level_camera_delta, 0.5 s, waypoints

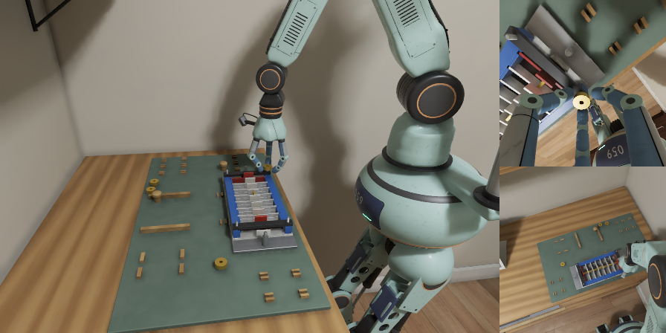R 60 427 818, 0 100 0, 91 0 42, 30, tips 0 -23 147, 20 11 147, -20 11 147. Base. Camera 1353, 1 47 88, 100 -2 0

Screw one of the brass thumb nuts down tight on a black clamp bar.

R500500500500373500500t500500500i500500500m500500500
